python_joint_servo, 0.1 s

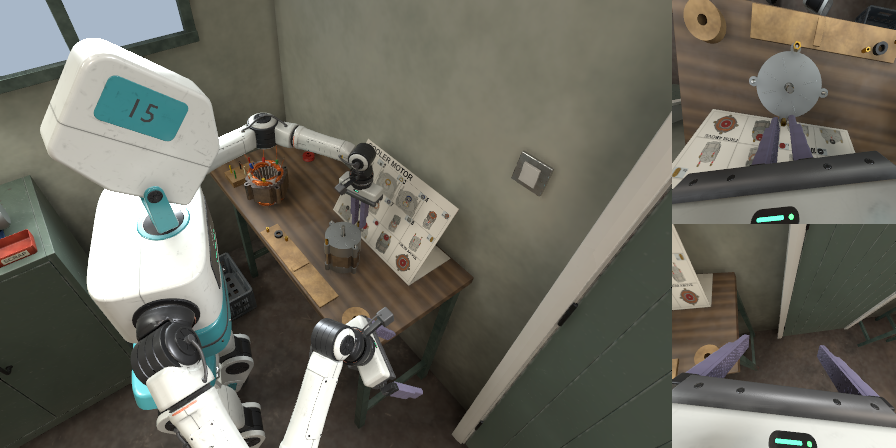R joints 34 57 -19 131 -128 95 41, 490 -297 1021, 61 3 -79, 4 -100 0, 128. L joints 88 33 -91 73 -91 88 -102, 563 211 929, 0 -1 -100, -61 80 -1, 18. Torso joints 383. Camera 243 -632 1891, 19 65 -73, 96 -28 0
right.servo_j([0.585, 0.992, -0.327, 2.283, -2.239, 1.658, 0.719])
right.gripper.move(0.128)
left.servo_j([1.539, 0.572, -1.583, 1.280, -1.587, 1.528, -1.783])
left.gripper.move(0.018)
torso.move(0.383)

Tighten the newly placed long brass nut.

left.servo_j([1.534, 0.572, -1.574, 1.276, -1.590, 1.534, -1.307])
